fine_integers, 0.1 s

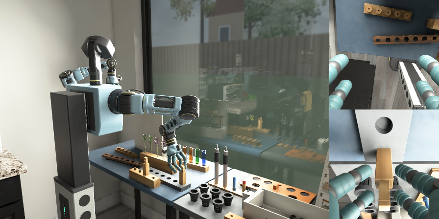R 355 -292 109, 0 -42 -91, 100 0 0, 26, tips 19 -22 130, 19 21 130, -19 20 130, -19 -21 130. L 391 368 453, -2 -2 -100, 13 -99 1, 84, tips 19 49 131, 19 -51 131, -19 -51 131, -19 51 131. Base. Camera -636 -1184 673, 69 70 -18, 71 -71 -2
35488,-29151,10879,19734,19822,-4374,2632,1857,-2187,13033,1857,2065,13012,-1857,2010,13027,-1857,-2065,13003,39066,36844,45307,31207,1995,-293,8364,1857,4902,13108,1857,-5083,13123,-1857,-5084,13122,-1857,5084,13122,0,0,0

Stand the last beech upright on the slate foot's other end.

35751,-29033,13943,18483,20760,-3808,2289,1857,-2004,13026,1857,1816,12983,-1857,1863,12979,-1857,-1972,13009,37347,30545,41609,30585,5006,-637,6392,1857,3767,13114,1857,-3936,13126,-1857,-3936,13126,-1857,3936,13125,4,1,0
